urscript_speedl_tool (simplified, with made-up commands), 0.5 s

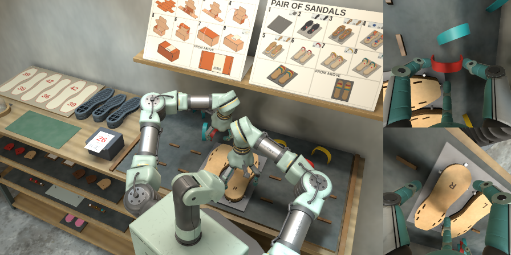R 154 991 859, 0 100 0, -92 0 40, 111, tips 0 -63 146, 55 32 146, -55 32 146. L 94 1003 1120, -11 95 29, 2 -29 96, 62, tips 0 41 147, 36 -21 147, -29 -17 145. Base. Camera 1076, -1 65 76, 100 2 0

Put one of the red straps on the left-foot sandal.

right: speedl(in_tool([0.000, 0.000, 0.000, 0.00, 0.00, 0.00]), a=5)
right: rq_move(56)
right: set_thumb([0.000, 0.000, 0.000])
right: set_index([0.000, 0.000, 0.000])
right: set_middle([0.000, 0.000, 0.000])
left: speedl(in_tool([-0.013, -0.080, -0.047, 0.18, -0.21, 1.28]), a=5)
left: rq_move(172)
left: set_thumb([0.000, 0.000, 0.000])
left: set_index([0.000, 0.000, 0.000])
left: set_middle([0.000, 0.000, 0.000])
set_base([0.000, 0.000, 0.000])
